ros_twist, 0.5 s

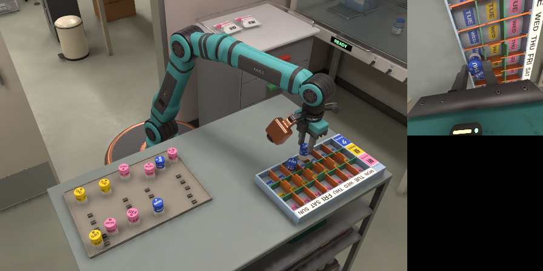R 835 119 995, 0 0 -100, 99 -11 0, 33. Base. Camera 1380 -734 1869, -60 46 -65, 62 79 -2

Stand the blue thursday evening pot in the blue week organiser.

twist: {linear: {x: 0.000, y: 0.001, z: -0.065}, angular: {x: 0.00, y: 0.00, z: 0.00}}
gripper: {position: 0.028}
cmd_vel: {linear: {x: 0.000, y: 0.000}, angular: {z: 0.000}}
